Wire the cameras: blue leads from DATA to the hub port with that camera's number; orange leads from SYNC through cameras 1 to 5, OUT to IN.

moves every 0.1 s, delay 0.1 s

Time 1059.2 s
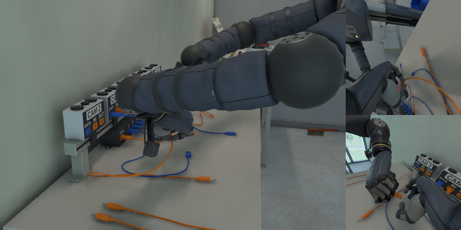C518 R500573452512590458407495463016t517526606i517569608m506544574r490541566l478539559e561522549 L501577441480570568404500472000t517464606i519446608m507456568r491459560l479460555e544520357

R511485555506500501500e516482543 L499498498500495500500
R512487557507500502500e520482543 L498496494500487500500
R513489557507500502500e523482541 L493492492499479500500
R514492556507500501500 L487489493499472500500
R514494556507500501500 L481487497500468500500
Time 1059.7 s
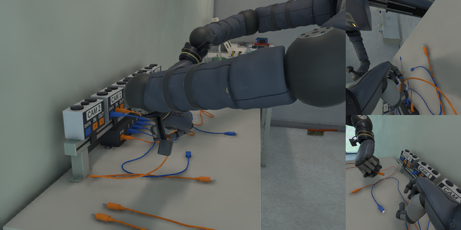C518 R506567483508595469407496464016t517526606i517569608m506544574r490541566l478539560e572513572 L497575438462571559416500446000t517464606i519446608m507456568r491459560l479460555e550517350

R513494557507500501500 L479489500500468499500
R513495556507500501500 L476490502500469499500t501497499
R512496552507500502500e530486526 L473492503499469500500i501504498m500500499r499499499l500500499e499488498
R510497540506500501500 L470496504499471500500t501496498m500499498r499499498l500499498
R506498527505500501500 L469499505500474500500
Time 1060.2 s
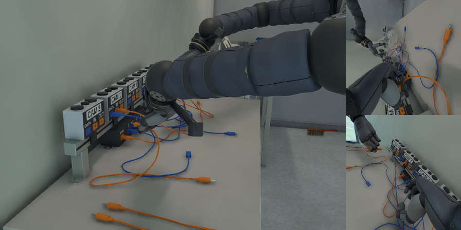C518 R512564511505598481407497464016t517526606i517569608m506544574r490541566l478539560e588507587 L482570438437572528458499409000t518464606i519446608m507456567r490458559l478460554e551512348

R503500514 L475503505500482500500t500495498m500499498r500499498l500499498
L482505505500490500500i500505498m500500497r500499498
L489505503500495500500r500499498
L494503501500497500500
L498501500
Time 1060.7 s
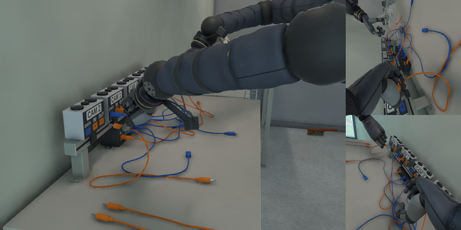C518 R513564514505598483407498464016t517526606i517569608m506544574r490541566l478539560e590507588 L473572439433573516477500403000t517463606i519447608m507456563r490457557l478459552e547511352

hold
L500500500
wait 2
L496500501500500498500
L492500502499500496500
L490500503498500494500
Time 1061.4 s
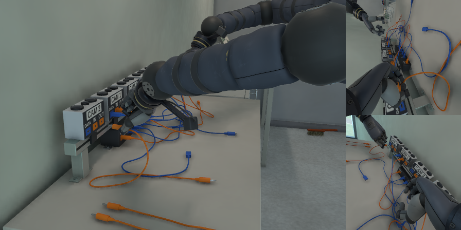C518 R513564514505598483407498464016t517526606i517569608m506544574r490541566l478539560e590507588 L472572440434574516477500403000t517463606i519447608m507456563r490457557l478459552e545512353

L490500503498501493500
L491499503499501494500
L492499502
L494500501499500498500e494497506
L495500501
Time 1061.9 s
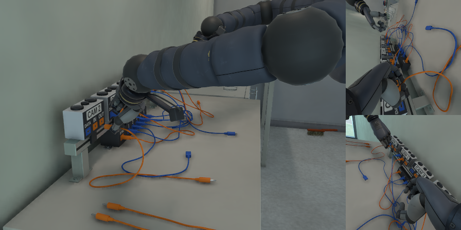C518 R513564514505598483407498464016t517526606i517569608m506544574r490541566l478539560e590507588 L468573441441580515476500403000t517463606i519447608m507456563r490457557l478459552e541512358

hold
L499500501
hold
hold
L497500500
L493500501t501493497i501507496m500499500r500500499l500500499
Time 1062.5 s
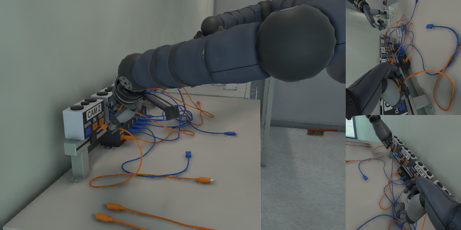C518 R513564514505598483407498464016t517526606i517569608m506544574r490541566l478539560e590507588 L466573441442580514476500403000t517463606i519447608m507456563r490457557l478459552e540512359

L491499502
L490499502
L489499502t501493497
L489498502501499501500
L489498501
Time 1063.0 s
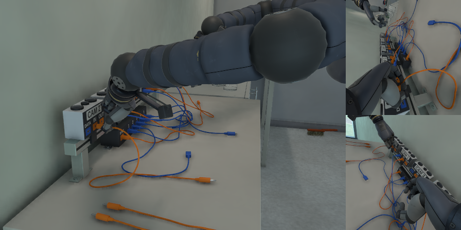C518 R513564514504598483407498464016t517526606i517569608m506544574r490541566l478539560e590507588 L463573442443581514476500403000t518463605i519447608m507455563r490457556l478459551e538513361

L488498501
hold
L489498501
hold
hold
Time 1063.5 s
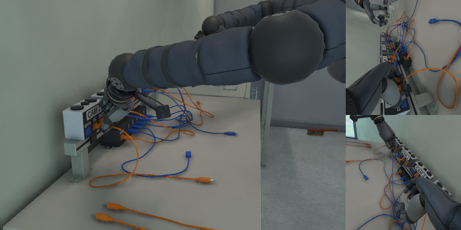C518 R513564514504598483407498464016t517526606i517569608m506544574r490541566l478539560e590507588 L462573442442580514476500403000t518463605i519447607m507455563r490457556l478459551e538514362

L493497500
L496498500
L499499499500500500500
L501499499
L503500499
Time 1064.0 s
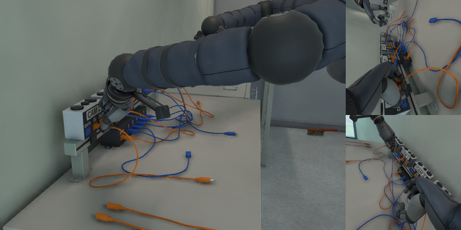C518 R513564514505598483407498464016t517526606i517569608m506544574r490541566l478539560e590507588 L462572442442580515476500403000t518463606i519447608m507455563r490457556l478459551e538513362

hold
Lt500494497i501506496
Lt501497498i501503497m500500502r500501502l501500501
Lt501502500i500496499m500501504r500501503l501502506
Lt500505500i499492499m499502509r500502508l501502505
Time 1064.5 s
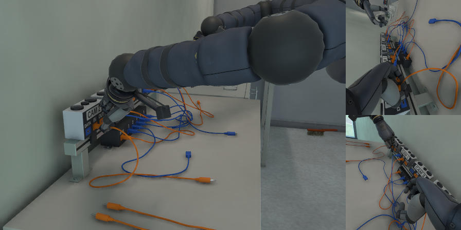C518 R513564514505598483407498464016t517526606i517569608m506544574r490541566l478539560e590507588 L462573442442580514476500403000t517463606i519446608m507455564r490458557l478459552e539513361

Lt500505500i499492500m499500506r500501505l500501506
Lm500499504
Li500499501m500500502r500500502l501501502
Lm500500502r500500502l501500501
L501499500r500500502
L505494499m500500502r500500502l500500501
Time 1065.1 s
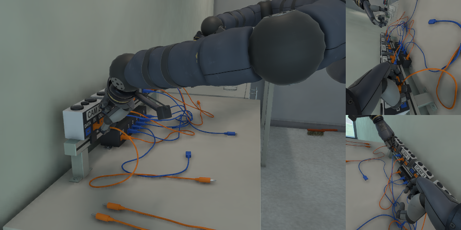C518 R513564514505598483407498464016t517526606i517569608m506544574r490541566l478539560e590507588 L462573442442580514476500403006t518468606i518438608m506456573r490459564l479461559e539513361

L510488497
L517482496
L521479495t500504500i499496499e511485484
L518482495e509486487
L512488497
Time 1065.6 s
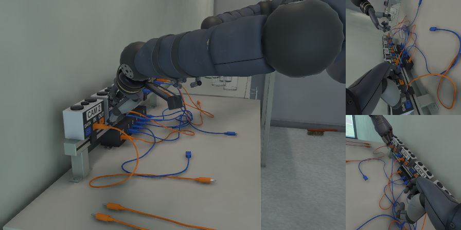C518 R513564514505598483407498464016t517526606i517569608m506544574r490541566l478539560e590507588 L470565440442580514476500403009t517470606i518436608m506456574r490459566l479461560e543507354

L506495499i500499500
hold
hold
hold
R501491493499502500500t500503500i500497500 L507496497500504500500
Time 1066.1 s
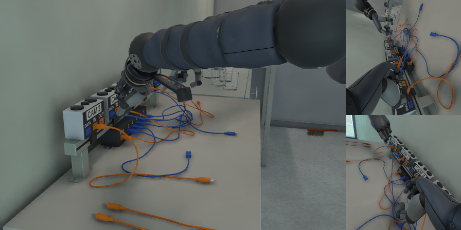C518 R513564514505598483407498464016t517526606i517569608m506544574r490541566l478539560e590507588 L472563440442580514476500403012t518472606i518434607m506456574r490459566l479461560e544507353

R501484483498505500500i500498499 L513494493501508500500
R501484466496509499500i500497500 L519494487502513501500
R501490451495511499500i500498499 L523496482503518501500
R501499444495512500500i500499500e469509474 L522498479504521501500
R500508444495512500500i500498500e468515469 L520500479504523501500
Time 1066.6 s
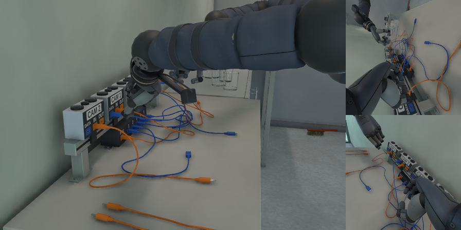C518 R513559498503597477403497477011t517529606i518566607m506544574r490541566l478539560e580508581 L481560434446579529455503411012t518472606i518434607m506456574r490459566l479461560e551508347

R500518447495511500500t500499500i500501501e471523466 L520501479504523500500
R501527451495510501500i500500501e476531464 L519501480504523500500
R501536458496509501500e484536467 L518501480504523500500
R501545465496509501500e491539469 L517503480504523499500
R501550475497507501500 L515503481503522499500
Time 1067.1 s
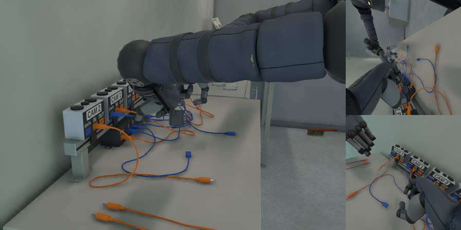C518 R514572472497595469400495496012t517528606i518566608m506544574r490541566l478539560e569524562 L492560424463575555423508437012t518472606i518434607m506456574r490459566l479461560e554509345

R501550485498505501500 L513503483503521499500
R501540493 L509502488502517498500
R501526498499501500500 L506502494501511498500
R500513500 L503501498500506499500
hold
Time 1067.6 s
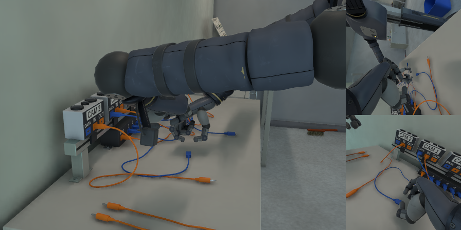C518 R514593466495594466400495502012t517528606i518565608m506544574r490541566l478539560e571537556 L498561418483572567408512463012t518472606i518434607m506456574r490459566l479461560e551511348

hold
hold
R500504500e499499500
R500510500e500502498
R500516500e503507497
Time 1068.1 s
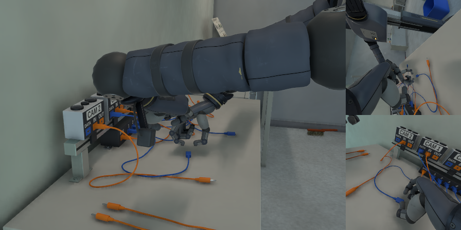C518 R514595466494594466400495502012t517528606i518565608m506544574r490541566l478539560e571537556 L498561418484573567408512464012t518472606i518434607m506456574r490459566l479461560e551512348

R500518500e504509497 L500500500
R500515500e503508497
R500510500e502505498
hold
R501504501t500500501
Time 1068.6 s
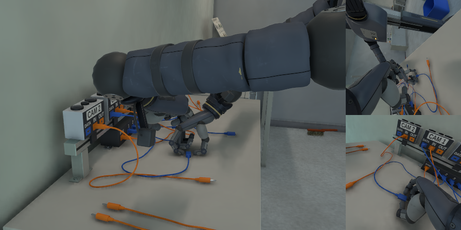C518 R514601465494594466400495502011t517528605i518565608m506544574r490541566l478539560e572540555 L498561418483573567408512464012t518472606i518434607m506456574r490459566l479461560e551511348

Rt500500501
R500503501t500504501i501494499
hold
Ri501495500
Rt499502501i500495500
Rt500498501i500499500
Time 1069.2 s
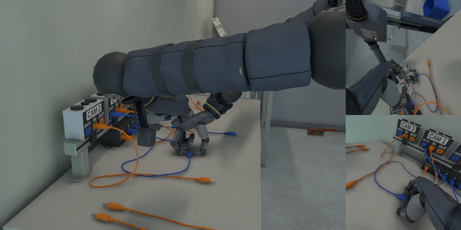C518 R514601465494594466400495502005t518532606i518559608m506544574r490541566l478539560e572540555 L498561418483573567408512464012t518472606i518434607m506456574r490459566l479461560e551512348

Rt500501500i500498498m500500499r500500499l500500499
Rt500504499i501496497m500500497r500500497l501500497
Rt500505498i501495497
Rt499505498i501493497m500500497r500500497l501501497
Rt499505498m500500497r500500497
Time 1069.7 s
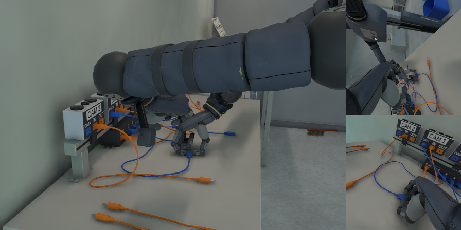C518 R514601465494594466400495502003t519533605i518559607m507544571r490541562l479540556e572541555 L498561418483573567408512464012t518472606i518434607m506456574r490459566l479461560e551512348

Rm500500497l500500498
Rm500500497r500500497l500500498
hold
R499496500m500500497r500501497l500501498 L499501500
R498485498500499500500 L499503500
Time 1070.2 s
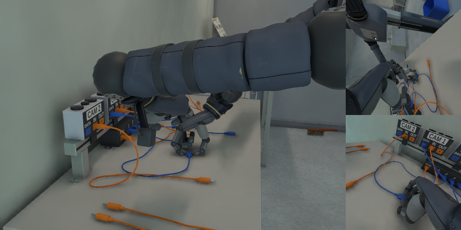C518 R514600465495594466400495502003t518533606i518559608m507544566r490541558l479540553e572540555 L498561418483573567408512464012t518472606i518434607m506456574r490459566l479461560e551512348

R494471491500496500500t500504498m500500497l500501498 L500505500
R490460481500493500500t500502499i501495498m500501498r499501499e481474492 L501506500
R485458470500491500500t500501499i501496498m500501499e475471481 L500507500
R481465461500490500500m500500501r500501501l500500501e475474472 L500508500
R478474456500489500500m500500502r500500501e477479465 L500509499
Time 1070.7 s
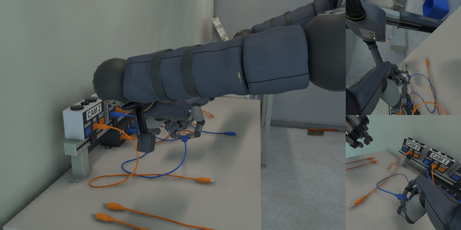C518 R508583453499594466401495489004t518533606i518559608m507545564r490542557l478541552e563529548 L498565418483573567408512464012t518472606i518434607m506456574r490459566l479461560e550513349

R476480454500488500500r500500501e480481460 L500508499
R476486454500487501500t500502499i501495498e486492456 L500507500
R477492455500488501500m500500499e492500454 L500507501
R482500463499489500500t500503498i501494497r500501499l501500499 L501506501
R487504475499492500500t500504498i501493497m500500498r500501498 L500504500
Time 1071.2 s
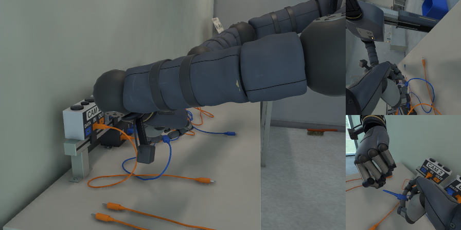C518 R496576430507594466406495468004t518533606i519559608m507545565r490542558l478541552e556524525 L498569418484573567408512464012t518472606i518434607m506456574r490459566l479461560e550514349

R493505487500495501500t500505497i501493496l500500499 L500502500
R498503496t500504498
Rt500502499i501495498
Rt500501499i501496498m500500501r500500501
Ri500496498l501500501
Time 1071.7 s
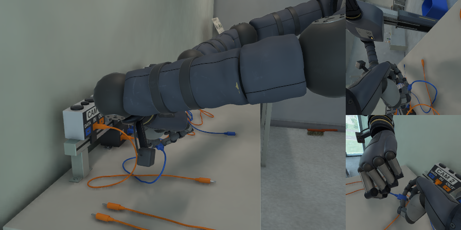C518 R495578426508594467407494463004t518533606i519559608m507545563r490543556l478541551e556524520 L498569418483573567408512464012t518472606i518434607m506456574r490459566l479461560e550514350

Rm500500502r500499502
R500500500 L500502501500500501500
R500500500 L500505503
L500508505500499502500
L499511507
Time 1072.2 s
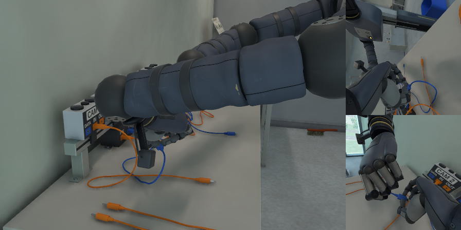C518 R494578426508594467407494463004t518533606i518559608m507545565r490542558l479541552e556525520 L498571419482572567408511463012t518472606i518434607m506456574r490459566l479461560e550515350

L499512507500499502500
L499513507500499502500
L499510506500499502500t500499500i500501500
L499507504500499502500t500496499i500503499m500500498r500500498l500500498
L500504502t500499500i500501500m500501500r500501500l500500499
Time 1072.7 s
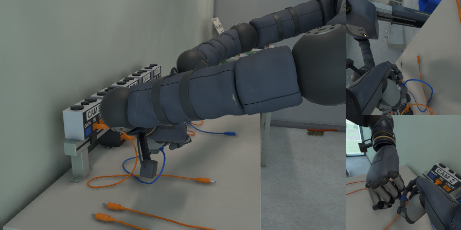C518 R494578426508594467407494463004t518533606i518559608m507545565r490542558l479541552e556525520 L497577422478572566408508462010t518471606i518435607m506456574r490459566l479461559e549517351

Lt500497499i500503499m500500499r500500499
Lt500501500i500501500m500500501r500500501
Lt500498499i500503499m500500499r500500499l501500499
Lt500500501i500501500m500500501r500500501l501500501
L500500501t500498501i500503501
Lt500500501i500501501l500500501
Lt500497499i500503499m500500498r500500498l500499498
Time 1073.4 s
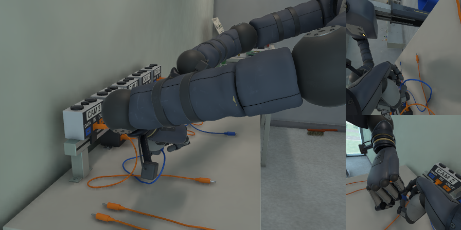C518 R494578426508594467407494463004t518533606i518559608m507545565r490542558l479541552e556525520 L497578423478572566408507461004t518467606i518440607m506457573r490460565l479461558e549518351

Lt500499500i500501500m500499500r499500500l500499500
Lt500498499i500503499m500500499r500500499l500500499
Lt500500501i500501500m500500501r500500501l500500501
L499500501t500497499i500503499m500500499r500500499l500500499
L498500503t500501501i500500501m500500501r500500501l500500501
Lt500496501i500504501
hold
L500500500i501505500
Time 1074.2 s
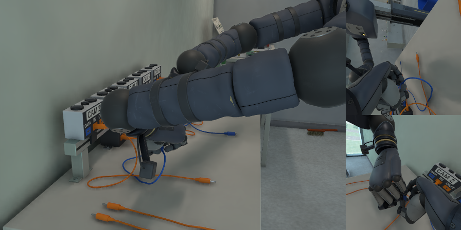C518 R494578426508594467407494463004t518533606i518559608m507545565r490542558l479541552e556525520 L496578424478572566408507461000t518463607i519444608m506457574r490460566l478461559e549518352

Lt500502500i501505500
Lt500499498i500503498r500500499
Lt501495497i501505497m500500497r500500497l501500497
hold
Lt500497499i500503499m500500497r500500497
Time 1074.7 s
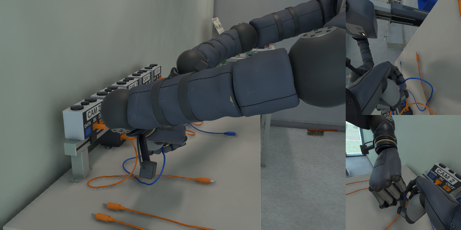C518 R494578426508594467407494463004t518533606i518559608m507545565r490542558l479541552e556525520 L496578424478572566408507461000t518464606i519446608m506456572r490460564l479461557e549518352

Lm500500497r500500497l500500498
Lm500500497r500499498
Ll500499499
hold
hold
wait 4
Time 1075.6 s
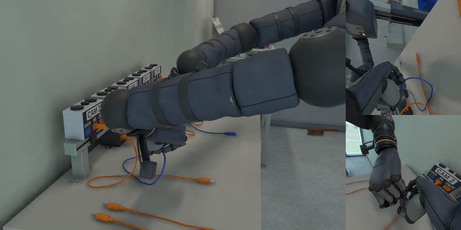C518 R494578426508594467407494463004t518533606i518559608m507545565r490542558l479541552e556525520 L496578423478572566408507461000t517464606i519446609m507456568r490459561l479460555e549518352

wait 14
Rt499501499m500500501l500500501
Ri500498499
Rt500499500i500501500m500500499l500500499
Rt501498500i500502500m500500499l500500499
Rt501496500i500503500
Rt500495501i499504500
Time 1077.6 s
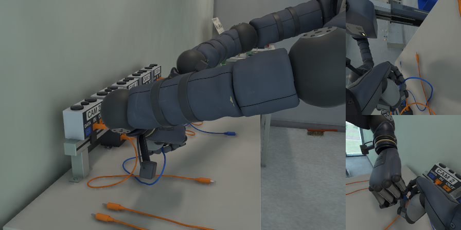C518 R494578426508594467407494463006t518532606i518561608m507545565r490542558l478541552e556525520 L496578423478572566408507461000t517464606i519446609m507456568r490459561l479460555e549518352

Rt499494501i499507499m500499504r500500502l500500502
Rt499496500m500500506r500498503
Rm500500506r500498504l501498504
Ri500501500m500500505r500498503l500499503
Rr500500502l500500503
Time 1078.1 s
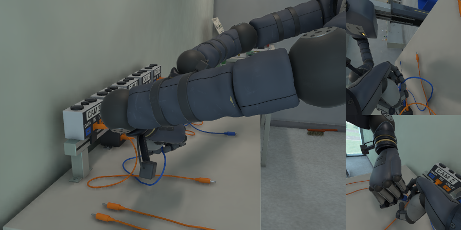C518 R494578426508594467407494463016t517525606i517568607m507544571r490540562l478540556e556525520 L496578424478572566408507461000t517464606i519446609m507456568r490459561l479460555e549518352

Rr500500502l500500502
R500499501r500500502
R501493507500498500500r500500502
R502485516501496500500l501500501
R505481532503493500500
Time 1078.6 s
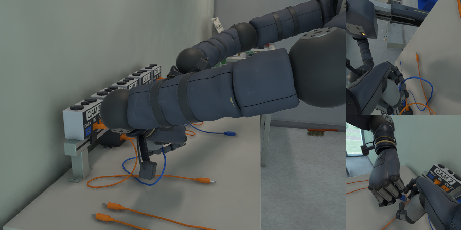C518 R495575429508594467408495461016t517525606i517568607m507544574r490540565l478540558e555523524 L496578423478572566408507461000t517464606i519446609m507456568r490459561l479460555e549518352

R508481547504490500500 L500499501500499500500
R510483555503489501500l500499501e506486552 L500498499500495500500
R512487557503488501500e510488551 L498496497500488499500
R514490557504488501500e514489549 L493492499500480499500
R514491556504488501500e518490547 L487488503500474499500
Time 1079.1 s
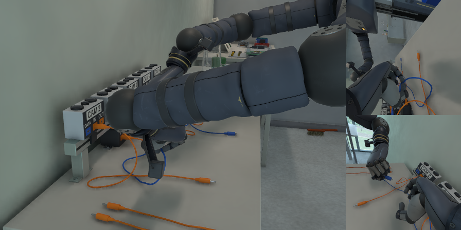C518 R500567457512596476418496444016t517525606i517568607m507544574r490540566l479539560e559517549 L494576423468572562416508446000t517464606i519446609m507456568r490459561l479460555e552516348

R514492557504488501500 L482487508500471499500
R514494557504488501500 L479488511500471498500
R513496555503488501500 L476490513501472498500t501496498i501504497r500499499l500500499
R512497551503488501500 L473492513501472499500m500499498r500499498
R509497540503490501500 L471497513501474500500t501495498i501505497r500499498l500500498e493495504
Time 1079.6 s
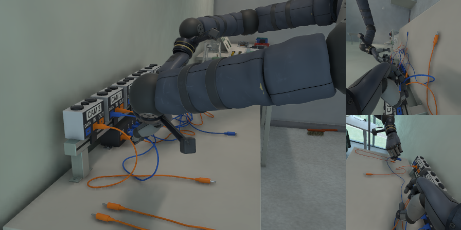C518 R507564487513598485432497427016t517525606i517568607m507544574r490540566l479539560e571515570 L482571427444573538455511412000t518463606i519446608m507456567r490458560l478460554e556513345

R507498526503492501500 L470500513501478500500m500500497r500499497l500499498e487497509
R503500513502495501500 L475503510500484500500m500500497l500499498
L483505506500491500500r499499498l500499498
R500500501 L490504503500496500500
L495503501500498500500t500497499i501503499l501500500
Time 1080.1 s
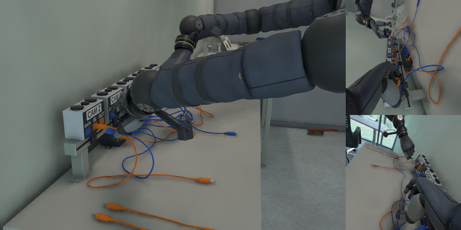C518 R508564494512599488438499422016t517525606i517568607m507544574r490540566l479539560e574514574 L470572431436574523478512403000t518463606i519446608m507456564r490457557l478458551e550513349

L498501501m500500502r500501502l501501502
Lm500500503
Li500503498m500500503r500501502l500501502
hold
hold
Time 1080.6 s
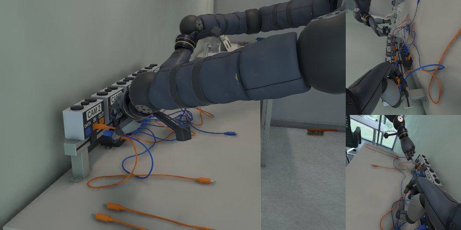C518 R509564494512599488437499422016t517525606i517568607m507544574r490540566l479539560e574514574 L469572431436574523479512403000t518463607i519446609m507456567r490458559l478460554e550513349

hold
L495500501499501499500
L491499502498503497500
L489499503497504495500m500500501r500500501l501500501
L490499503497505495500
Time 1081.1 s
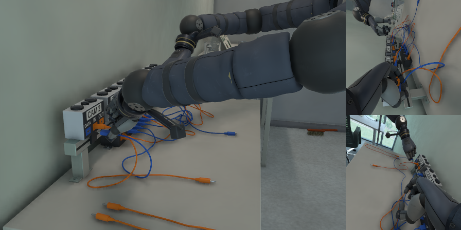C518 R509564494512599488437499422016t517525606i517568607m507544574r490540566l479539560e574514574 L467572432440577523476510403000t518463607i519446609m507456567r490458560l478460554e547513352

L491499503497504497500
L492499502498502498500
L494500501
L495500501499501499500
hold
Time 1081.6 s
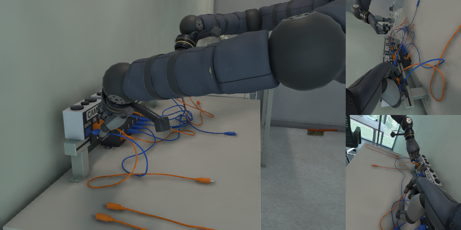C518 R509564494512599488437499422016t517525606i517568607m507544574r490540566l479539560e574514574 L463572433444580523472508404000t518463607i519446609m507456568r490458560l479460555e543514356

L498499500
hold
hold
L498500501
L496500502499499501500
